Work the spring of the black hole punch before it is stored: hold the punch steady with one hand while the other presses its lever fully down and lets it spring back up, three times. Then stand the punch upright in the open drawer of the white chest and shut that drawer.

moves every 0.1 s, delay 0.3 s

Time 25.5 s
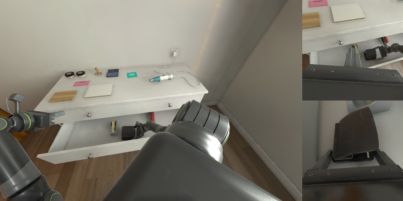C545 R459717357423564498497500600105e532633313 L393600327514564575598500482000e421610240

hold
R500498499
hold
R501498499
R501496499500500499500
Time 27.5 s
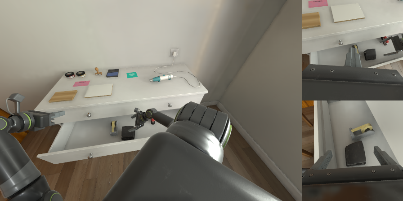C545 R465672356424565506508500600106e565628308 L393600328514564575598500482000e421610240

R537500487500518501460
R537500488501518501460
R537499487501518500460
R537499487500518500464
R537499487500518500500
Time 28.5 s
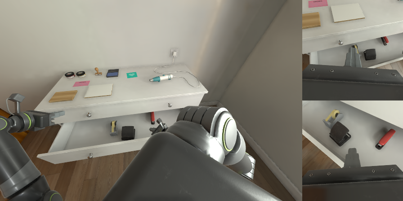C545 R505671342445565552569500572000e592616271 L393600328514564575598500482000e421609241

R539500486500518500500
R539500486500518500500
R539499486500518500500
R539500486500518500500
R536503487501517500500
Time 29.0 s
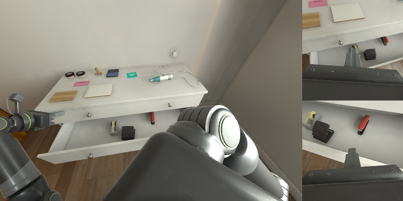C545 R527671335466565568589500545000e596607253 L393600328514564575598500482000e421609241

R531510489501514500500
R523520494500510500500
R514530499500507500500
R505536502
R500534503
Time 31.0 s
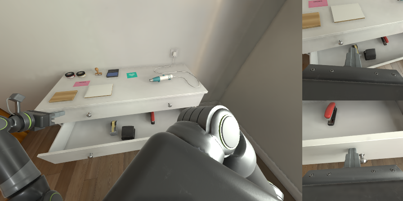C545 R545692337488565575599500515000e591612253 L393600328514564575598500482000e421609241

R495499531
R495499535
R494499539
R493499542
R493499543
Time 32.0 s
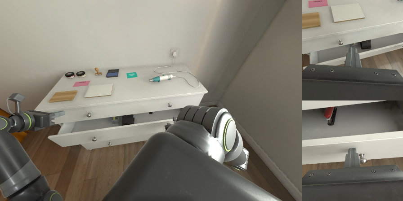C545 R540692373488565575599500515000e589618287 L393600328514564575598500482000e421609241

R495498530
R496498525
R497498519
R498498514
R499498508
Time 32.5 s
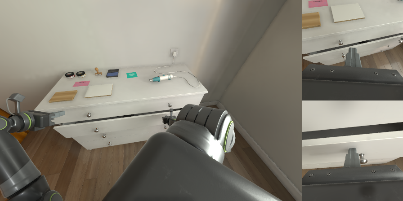C545 R537692391489565575599500515000e584619301 L393600328514564575598500482000e421609241

hold
hold
hold
R500499498
hold
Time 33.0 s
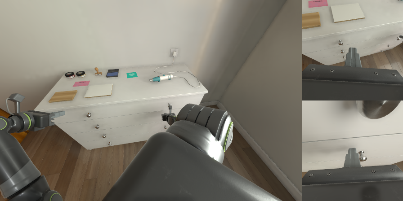C545 R536692395488565575599500515000e582619304 L393600328514564575598500482000e421610240

R499500498
hold
hold
hold
R501497494 L500499499500500500540
R502496487500500500540 L500499499500500500540
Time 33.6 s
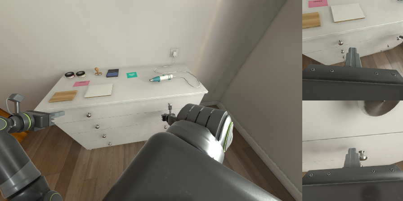C545 R536692394489565576599500515000e582619304 L393600328514564575598500482000e421610240

R504494478500500500540 L501499498500500500540
R506491471500500500540 L501499498500500500540
R506489467501500500540 L500499498500500500540
R506489466501500500540 L500499498501500500540
R505490466500500500540 L500499499501500500540
R505491469500500500540 L500499499500500500540
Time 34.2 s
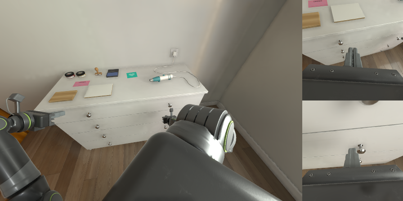C545 R538689384489565575599500515000e589617295 L393600328514564575598500482015e421609240

R504493477500500500540 L500499499500500500540
R503496485500500500540 L500500498500500500540
R501498492500500500540 L500500499500500500530
R500499497500500500530
R500499499
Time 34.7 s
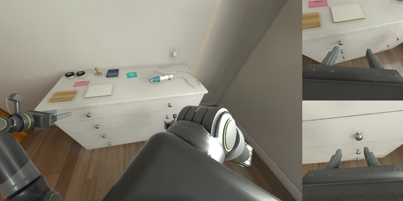C545 R540685368489565575599500515072e594614283 L392600328514564576598500482087e421609241

L501499498
hold
hold
hold
R500499500
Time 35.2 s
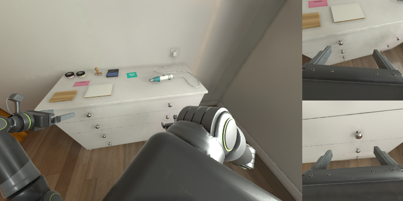C545 R540685367489565575599500515109e594614283 L393600328514564575598500482109e421610240

hold
hold
hold
hold
hold
hold
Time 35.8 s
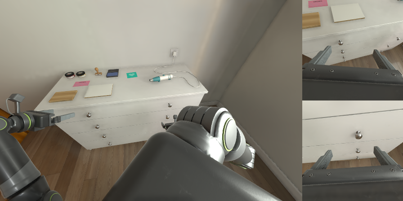C545 R540685367489565575599500515109e594614283 L393600328514564575598500482109e421610240

hold
hold
hold
hold
hold
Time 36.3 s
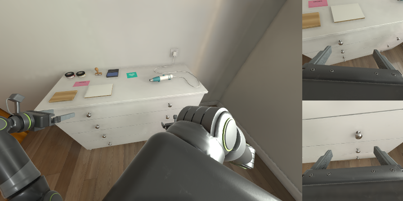C545 R540685367489565575599500515109e594614283 L393600328514564575598500482109e421610240

done
